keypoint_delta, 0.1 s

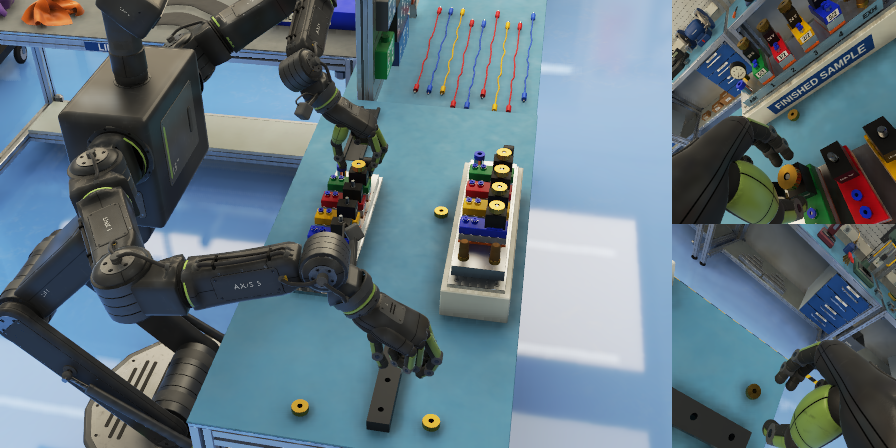R 67 989 922, 1 100 0, 98 -1 -21, 41, tips 15 19 124, 24 74 125, 6 75 125, -10 40 66, -22 39 59. L 11 1009 1478, 1 100 1, -99 0 12, 41, tips 17 -18 125, 24 -74 125, 6 -74 125, -10 -40 66, -22 -39 60. Base. Camera 1122, -2 62 79, 100 3 0

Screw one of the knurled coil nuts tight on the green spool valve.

R500500499504501499495501501t500500500i500499500m500500500r500500500l500500500 L500500498507500480496499522t499498500i500500500m500500500r500500500l500500500 B500500500
